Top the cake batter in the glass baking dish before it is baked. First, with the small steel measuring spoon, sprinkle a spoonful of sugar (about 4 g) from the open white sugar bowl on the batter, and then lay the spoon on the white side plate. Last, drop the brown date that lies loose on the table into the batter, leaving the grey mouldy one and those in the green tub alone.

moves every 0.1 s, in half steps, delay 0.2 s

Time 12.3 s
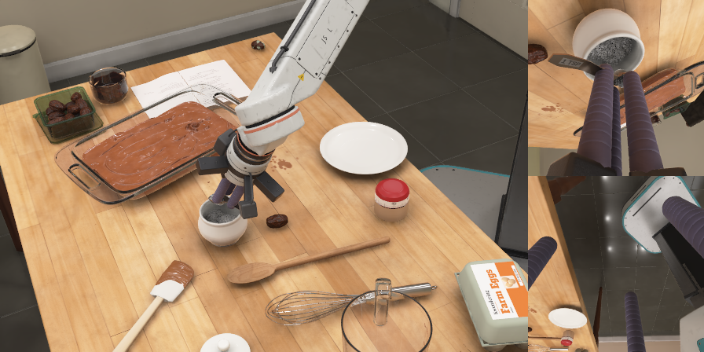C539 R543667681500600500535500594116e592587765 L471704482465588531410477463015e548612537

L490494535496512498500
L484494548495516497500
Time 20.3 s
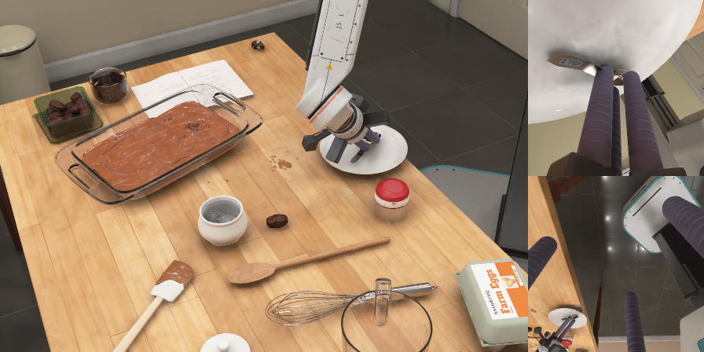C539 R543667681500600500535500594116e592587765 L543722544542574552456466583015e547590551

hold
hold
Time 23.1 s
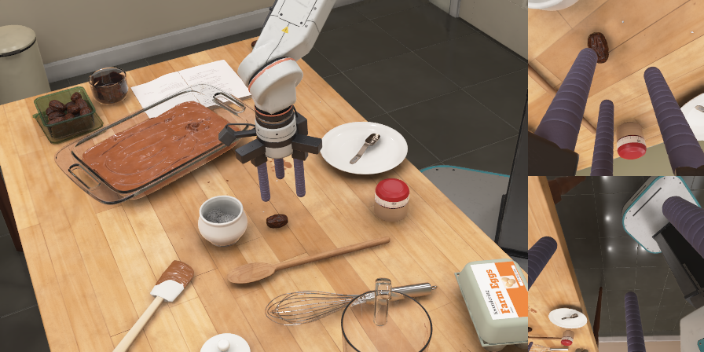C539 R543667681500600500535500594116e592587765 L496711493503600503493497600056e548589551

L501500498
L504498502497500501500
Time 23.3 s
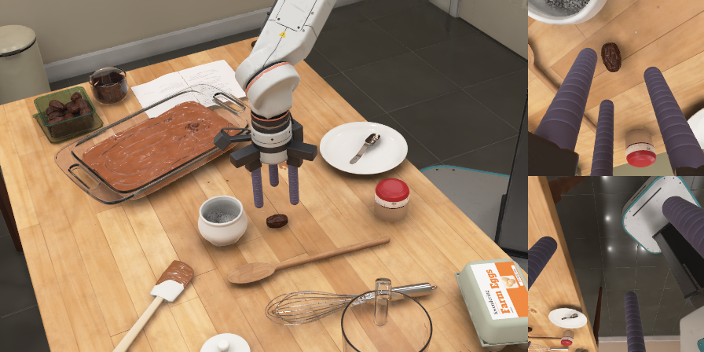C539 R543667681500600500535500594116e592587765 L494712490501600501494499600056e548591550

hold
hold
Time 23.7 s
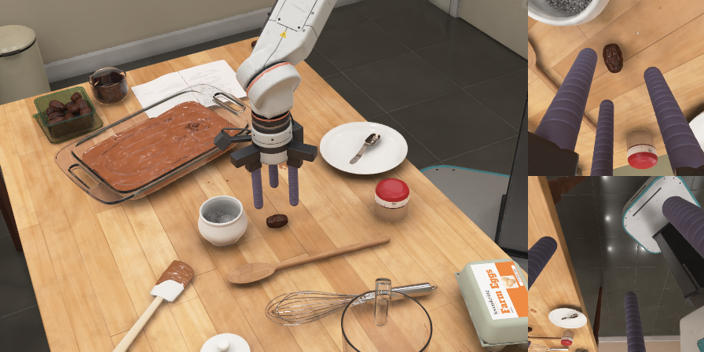C539 R543667681500600500535500594116e592587765 L494712490500600500494500600056e547591550

L504534500500496500500e486528496
L506542501500494500500e482534496
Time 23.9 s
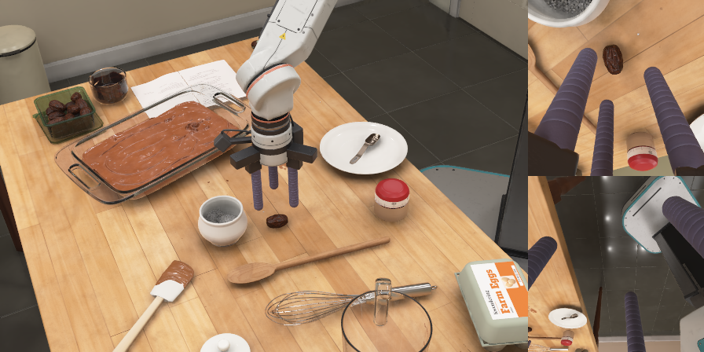C539 R543667681500600500535500594116e592587765 L494714490500600500494500600056e547591550

L504542502
L502532501
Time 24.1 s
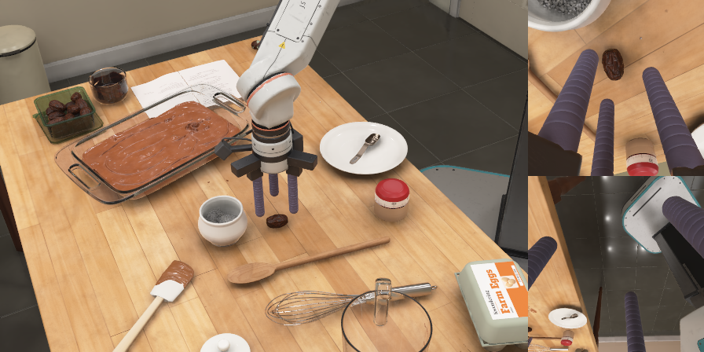C539 R543667681500600500535500594116e592587765 L494718490501600500492500600053e546594550

L504522500499500502500
L504512502
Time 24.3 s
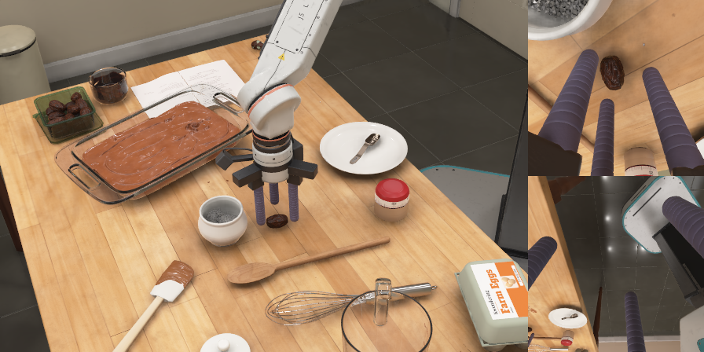C539 R543667681500600500535500594116e592587765 L494723490501600500491500600053e544597549

hold
L502498501
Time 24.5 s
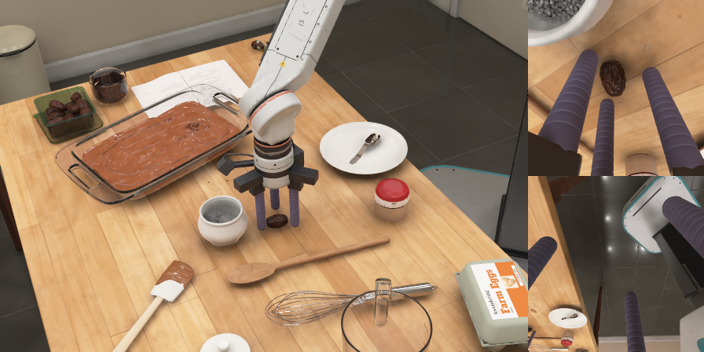C539 R543667681500600500535500594116e592587765 L494725490500600500491500600053e544599548

L502498501500500500475
hold
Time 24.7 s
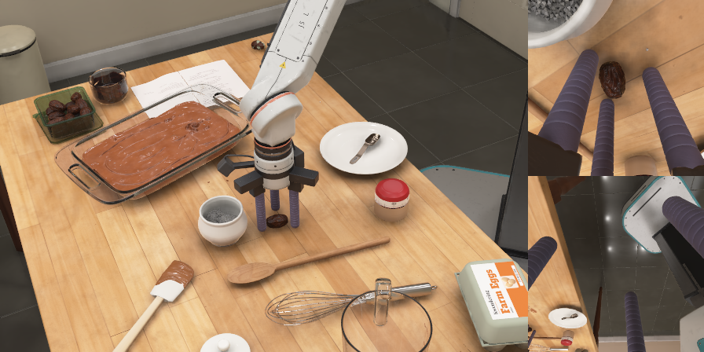C539 R543667681500600500535500594116e592587765 L494726490500600500491500600053e544599548

hold
hold
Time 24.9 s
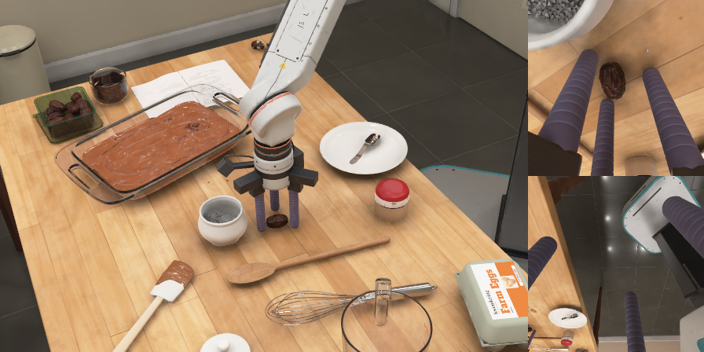C539 R543667681500600500535500594116e592587765 L494726490500600500491500600052e544599548

hold
hold
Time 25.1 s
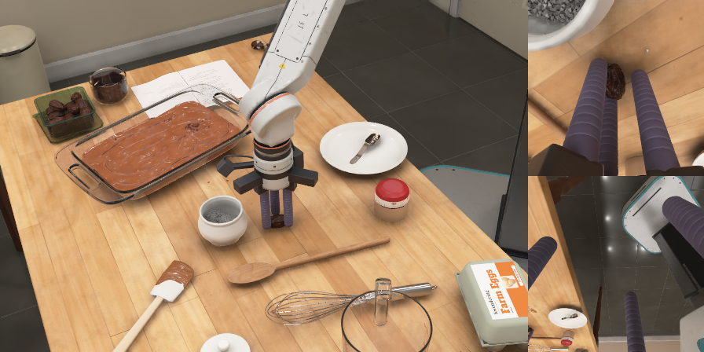C539 R543667681500600500535500594116e592587765 L494726490500600500491500600030e544599548

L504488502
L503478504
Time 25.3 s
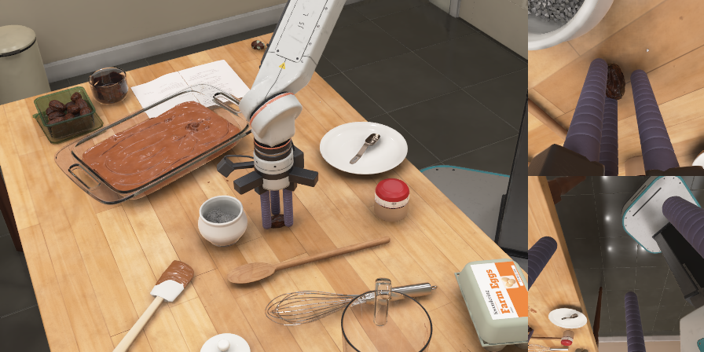C539 R543667681500600500535500594116e592587765 L494726490500600500491500600030e544599548

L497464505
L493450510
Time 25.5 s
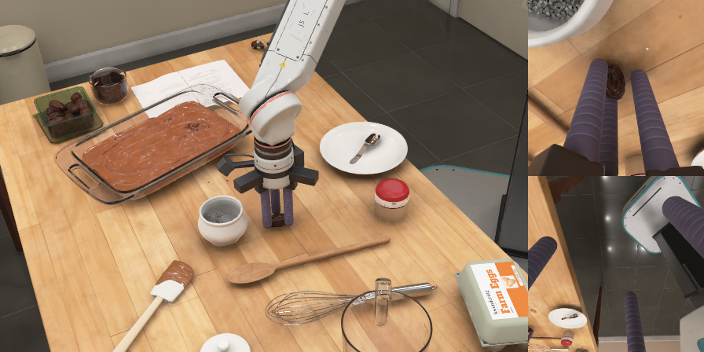C539 R543667681500600500535500594116e592587765 L494725490500600500491500600030e544599548

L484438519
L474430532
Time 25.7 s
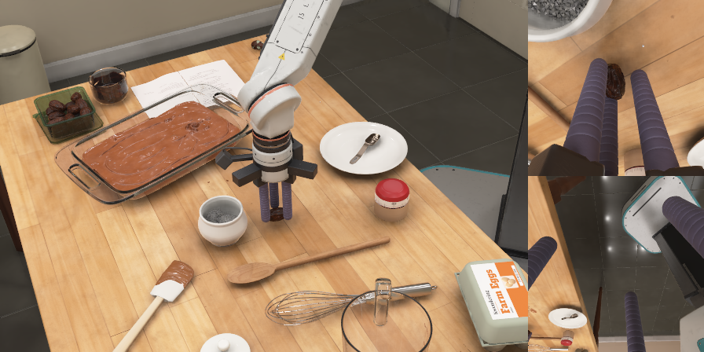C539 R543667681500600500535500594116e592587765 L493721491500600500491500600030e545597549

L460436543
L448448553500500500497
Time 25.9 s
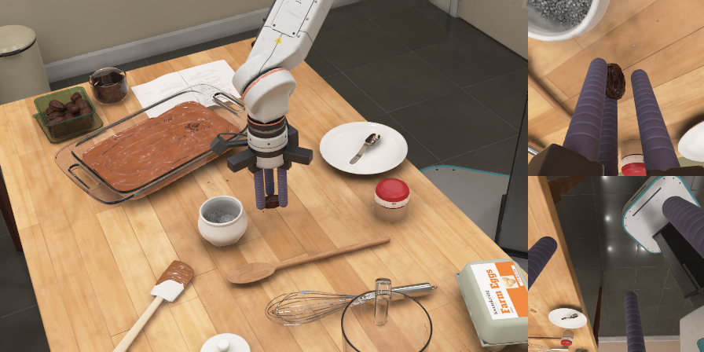C539 R543667681500600500535500594116e592587765 L491714493500600500491500600031e545593551

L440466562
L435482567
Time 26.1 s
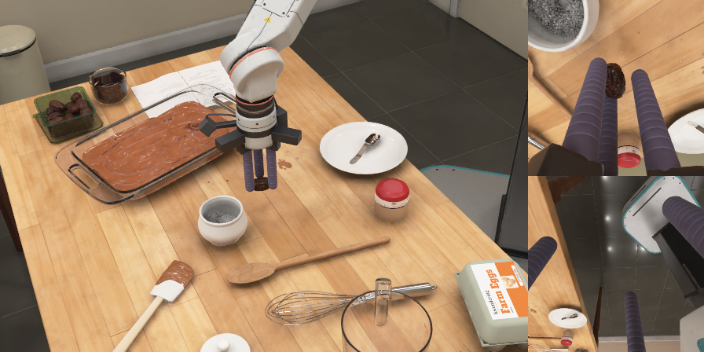C539 R543667681500600500535500594116e592587765 L486707498500600500491500600031e545589555

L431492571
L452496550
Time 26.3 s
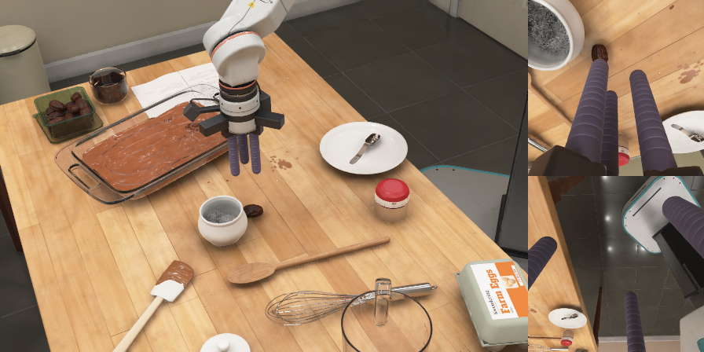C539 R543667681500600500535500594116e592587765 L479704505500600499491501600028e542588560

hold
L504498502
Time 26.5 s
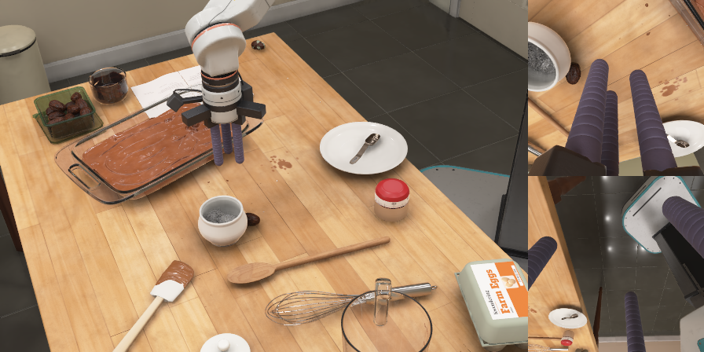C539 R543667681500600500535500594116e592587765 L471704512500600499491501600028e539590564

hold
L506496496500500500510
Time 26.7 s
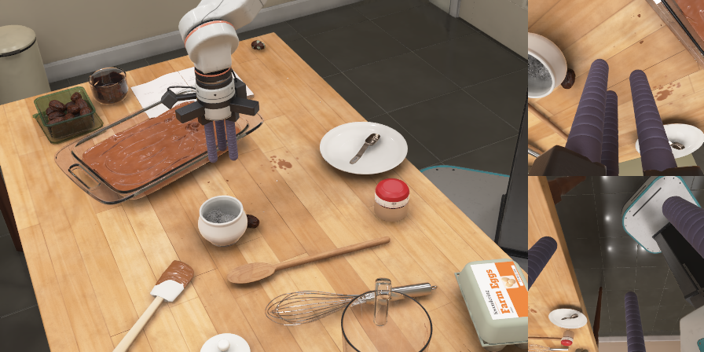C539 R543667681500600500535500594116e592587765 L470704513500600499491501600028e538590565

L509498491500502500500
L517502479500504500520
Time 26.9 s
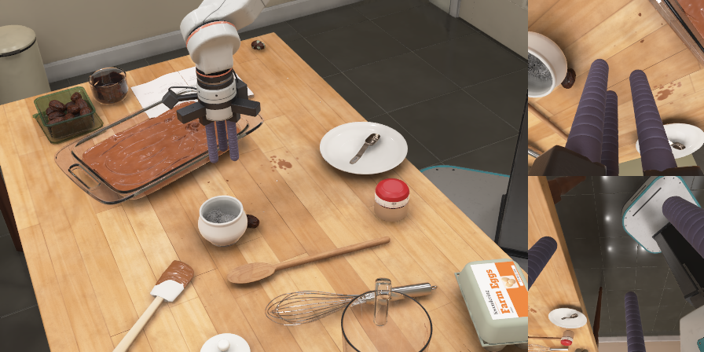C539 R543667680500600500535500594116e592587765 L470704513500600500491500600028e538590565

L529502463500504500500
L537504449500506500511
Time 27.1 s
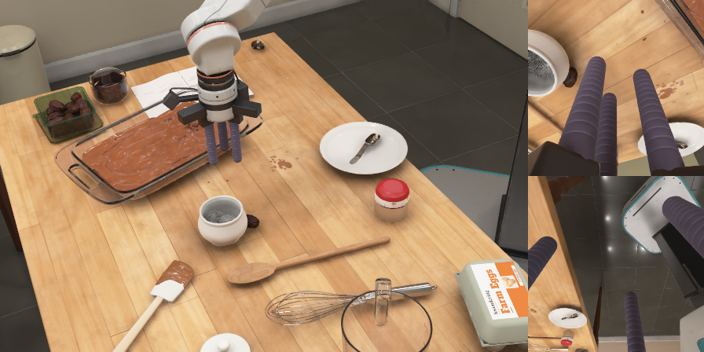C539 R543667681500600500535500594116e592587765 L471704511500600500492500600046e538590565

L543506443499508502500
L543506443499508502500
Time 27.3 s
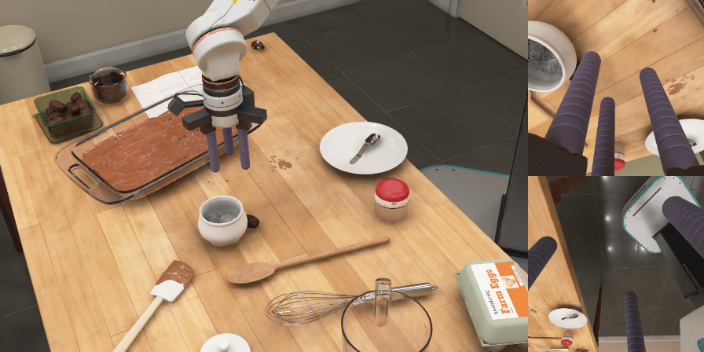C539 R543667681500600500535500594116e592587765 L474705507501600500494500600053e540591562

L539504450500508500500
L530502459500506500500
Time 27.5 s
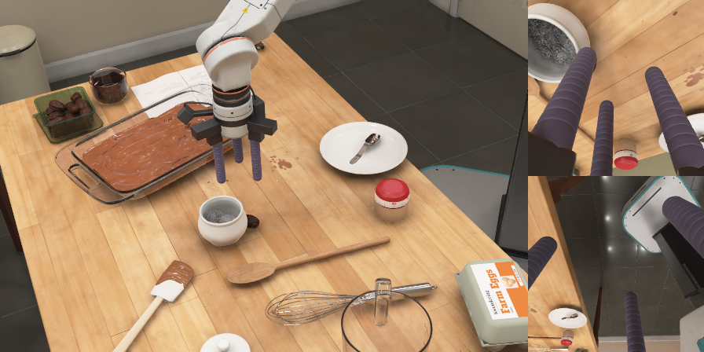C539 R543667680500600500535500594116e592587765 L479706500500600500497500600059e542591558

L522500473500504500500
L514500484
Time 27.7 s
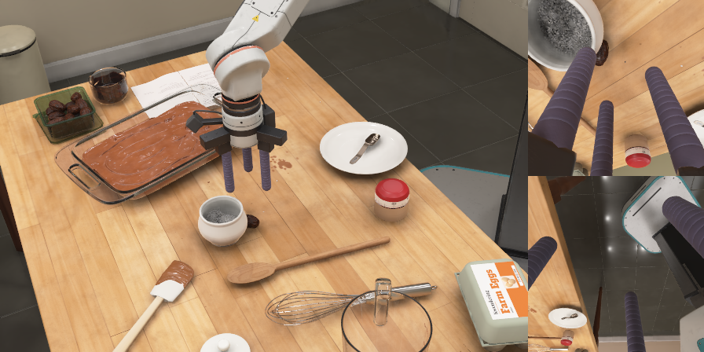C539 R543667680500600500535500594116e592587765 L482707495500600500500500600059e544592554

hold
hold
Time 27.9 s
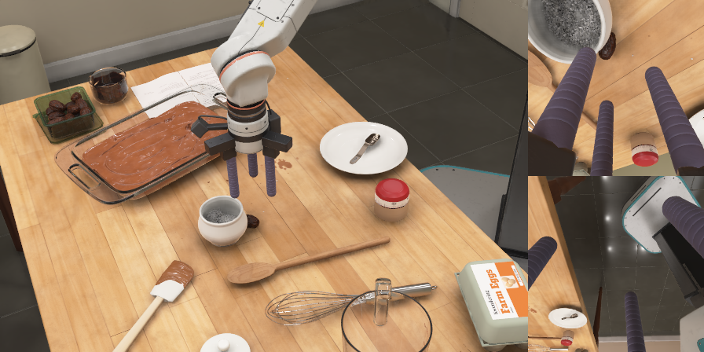C539 R543667681500600500535500594116e592587765 L484707492500600500501500600059e545593551

L504496502
hold
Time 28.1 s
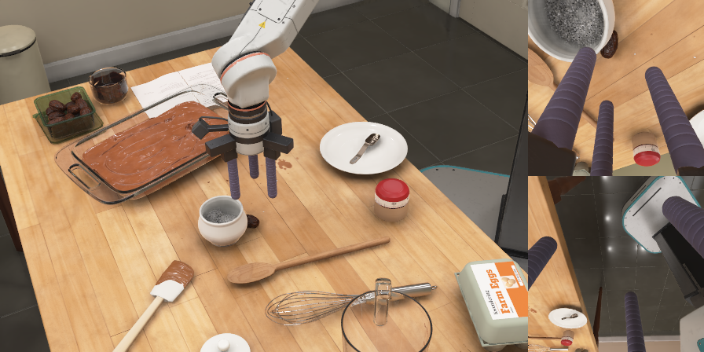C539 R543667681500600500535500594116e592587765 L484707491500600500501500600059e545593551

hold
L504504502500504500500
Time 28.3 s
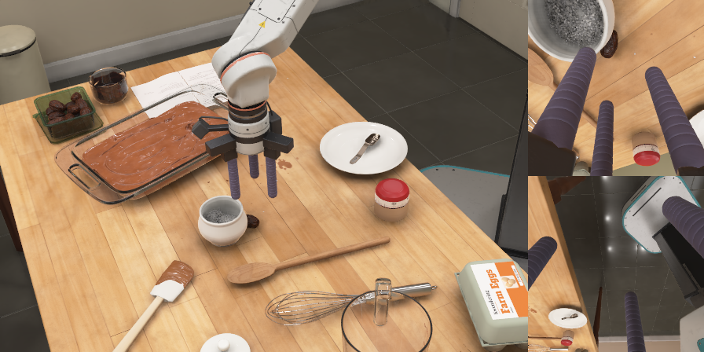C539 R543667681500600500535500594116e592587765 L485707491500600500501500600059e545593551

L505514503500508500500
L508526502500514500500
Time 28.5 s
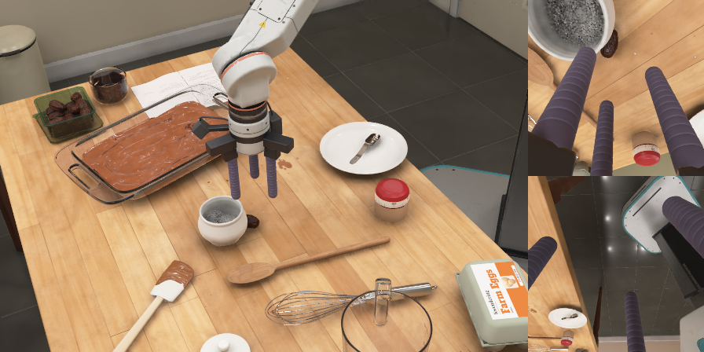C539 R543667681500600500535500594116e592587765 L485707491500600500501500600059e546593551

L511536501499518502500
L511542501499516502500
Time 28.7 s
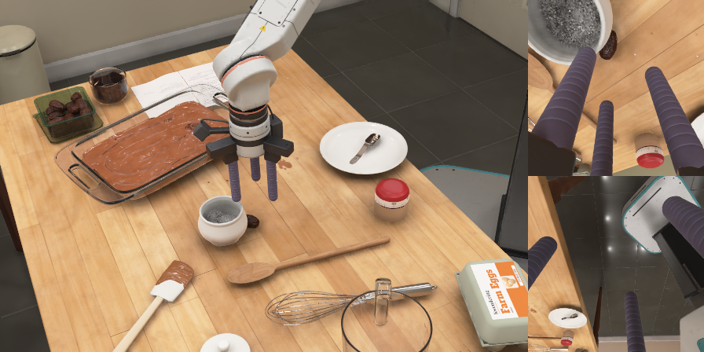C539 R543667681500600500535500594116e592587765 L485710492500600500505500600059e545594550

L509542500500514500497
L506536501500510500500
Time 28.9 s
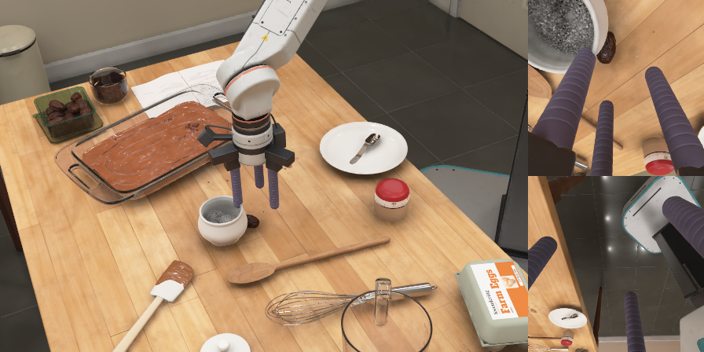C539 R543667681500600500535500594116e592587765 L486714491500600500512500599059e546595549

L502528501
L502524501
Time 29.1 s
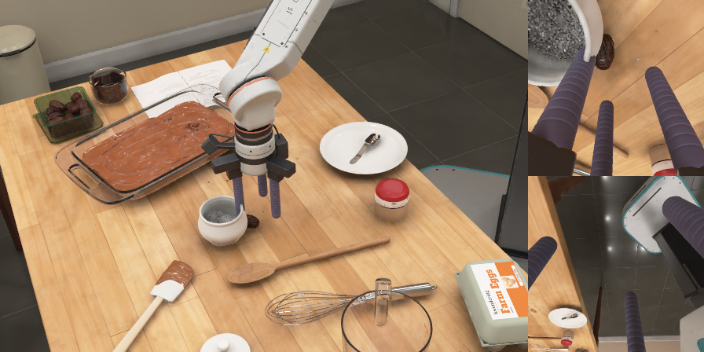C539 R543667681500600500535500594116e592587765 L486719491500600500517500599059e545598547

L500520500
L502512501
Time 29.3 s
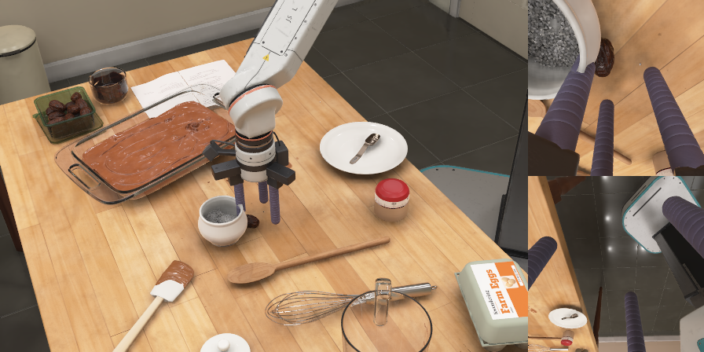C539 R543667681500600500535500594116e592587765 L486723491500600500518500598056e545600547

L502506501500502500487
L499502502
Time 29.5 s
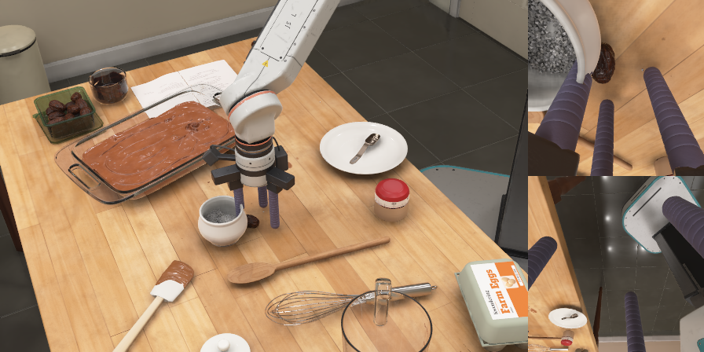C539 R543667681500600500535500594116e592587765 L486725491500600500518500598056e544602546

L498500499
L498496499
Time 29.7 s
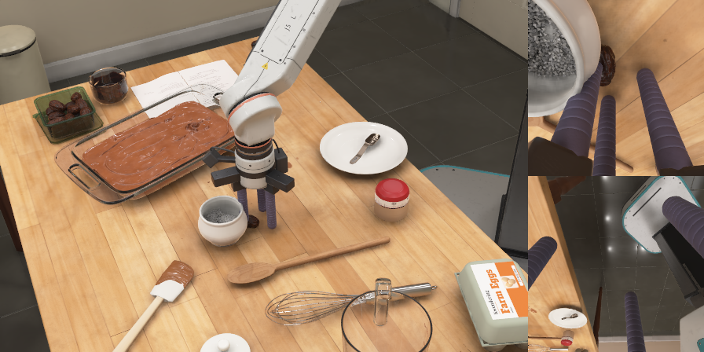C539 R543667681500600500535500594116e592587765 L486726491500600500519500598043e544603546

hold
hold
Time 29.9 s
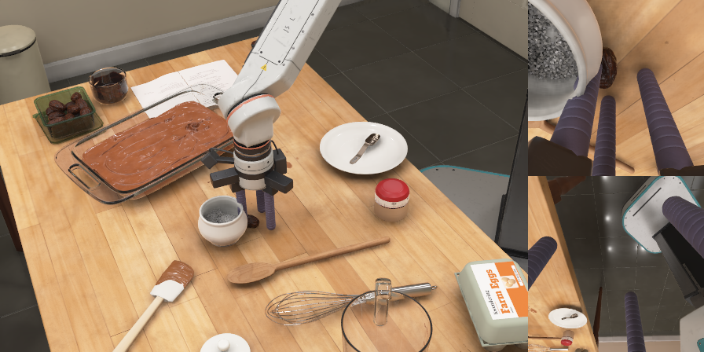C539 R543667681500600500535500594116e592587765 L485726491500600500519500598043e544604546

L502496501499500502494
hold
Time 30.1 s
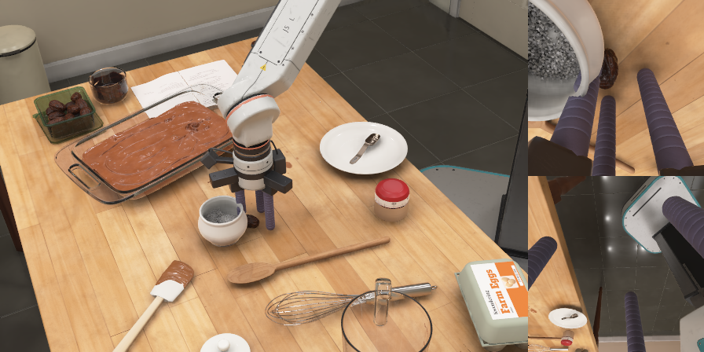C539 R543667681500600500535500594116e592587765 L485726491500600500519500598043e544604546

hold
hold
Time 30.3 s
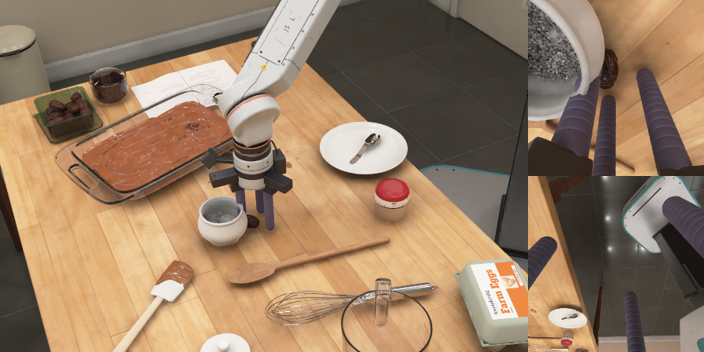C539 R543667681500600500535500594116e592587765 L485726491500600500519500598036e544604546

hold
hold
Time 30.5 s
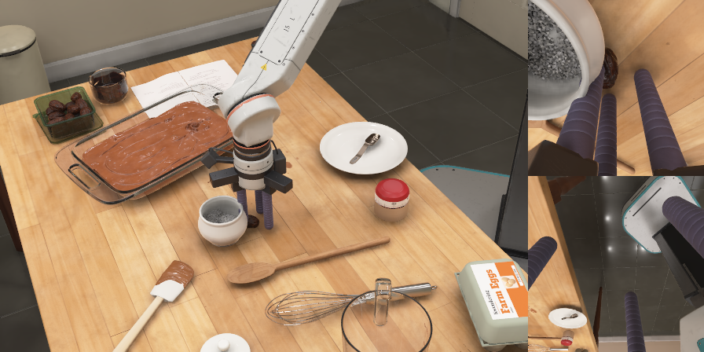C539 R543667681500600500535500594116e592587765 L485726491500600500519500598037e544604546

L501498503500500500496
L499498502
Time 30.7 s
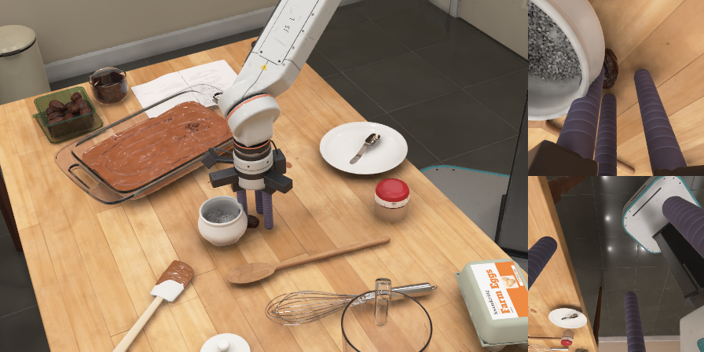C539 R543667681500600500535500594116e592587765 L485726491500600500519500598037e544604546

hold
L502496501
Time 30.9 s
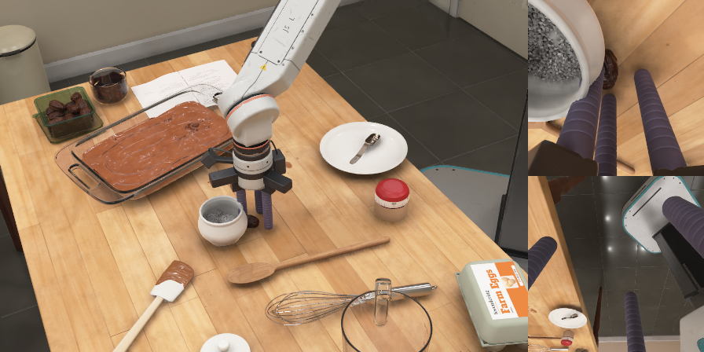C539 R543667681500600500535500594116e592587765 L485726491500600500519500598037e544604546

hold
hold
